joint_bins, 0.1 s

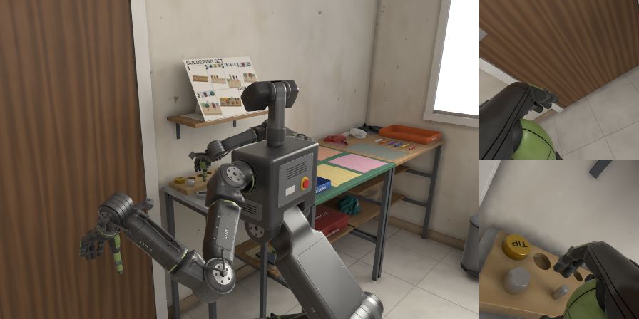R joints 94 33 -101 109 -142 90 -78, 556 -142 87, 26 -11 -96, 89 -35 28, 62, tips 16 8 124, 24 85 125, 6 85 125, -10 40 66, -22 39 60. L joints -48 42 94 114 90 -98 -24, 156 569 124, 0 0 -100, -100 0 0, 96, tips 15 12 123, 21 -106 124, 4 -106 125, -13 -107 122, -28 -104 102. Torso joints 323. Base. Camera -716 1004 711, 63 -71 -31, -75 -67 0

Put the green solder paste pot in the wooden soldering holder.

128 134 128 135 132 125 124 164 128 128 128 128 128 128 128 128 128 128 128 128 128 128 128 128 128 128 128 128 128 128 255 128 128 128 128 128 128 128 128 128 128 128 128 128 128 128 128 128 128 128
